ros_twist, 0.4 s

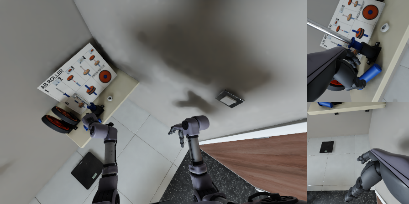R 258 -161 82, -63 23 -74, 76 37 -53, 96, tips 15 -12 123, 26 105 124, 5 106 125, -16 106 122, -40 102 103. L 458 363 74, 1 43 -90, -91 -36 -18, 48, tips 15 -16 124, 23 -78 125, 5 -78 125, -11 -40 66, -27 -38 59. Base. Camera 216 -9 879, 37 -6 -93, -17 -99 0

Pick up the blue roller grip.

right_twist: {linear: {x: 0.000, y: 0.000, z: 0.000}, angular: {x: 0.00, y: 0.00, z: 0.00}}
right_gripper: {position: 0.096}
right_thumb: {thumb_x: 0.000, thumb_y: 0.000, thumb_z: 0.000}
right_index: {index_x: 0.000, index_y: 0.000, index_z: 0.000}
right_middle: {middle_x: 0.000, middle_y: 0.000, middle_z: 0.000}
right_ring: {ring_x: 0.000, ring_y: 0.000, ring_z: 0.000}
right_little: {little_x: 0.000, little_y: 0.000, little_z: 0.000}
left_twist: {linear: {x: 0.015, y: 0.004, z: -0.021}, angular: {x: 0.04, y: 0.03, z: -0.05}}
left_gripper: {position: 0.048}
left_thumb: {thumb_x: 0.000, thumb_y: 0.000, thumb_z: 0.000}
left_index: {index_x: 0.000, index_y: 0.000, index_z: 0.000}
left_middle: {middle_x: 0.000, middle_y: 0.000, middle_z: 0.000}
left_ring: {ring_x: 0.000, ring_y: 0.000, ring_z: 0.000}
left_little: {little_x: 0.000, little_y: 0.000, little_z: 0.000}
cmd_vel: {linear: {x: 0.000, y: 0.000}, angular: {z: 0.000}}
